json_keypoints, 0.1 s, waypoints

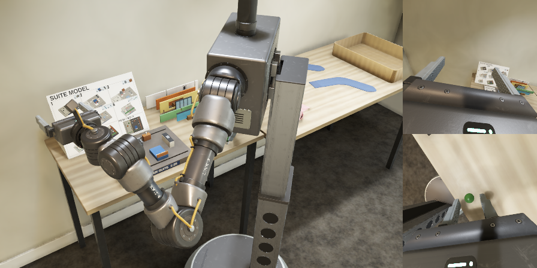R 140 -316 848, 33 18 -93, 48 -88 0, 46. L 466 442 1406, 82 -56 -7, -57 -82 -6, 110. Base. Camera -134 1226 2022, 21 -77 -60, -97 -26 1
{"right": {"points": [101.1, -338.1, 959.5, 124.8, -287.7, 848.3, 156.2, -345.2, 848.1]}, "left": {"points": [366.6, 508.9, 1414.6, 428.9, 388.1, 1402.1, 502.3, 495.0, 1410.3]}, "base": [0.0, 0.0, 0.000]}

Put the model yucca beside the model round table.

{"right": {"points": [103.5, -334.7, 947.2, 128.0, -284.8, 835.9, 158.9, -342.6, 836.2]}, "left": {"points": [366.4, 508.8, 1414.6, 428.6, 388.0, 1402.2, 502.1, 494.9, 1410.3]}, "base": [0.3, -0.1, 0.000]}
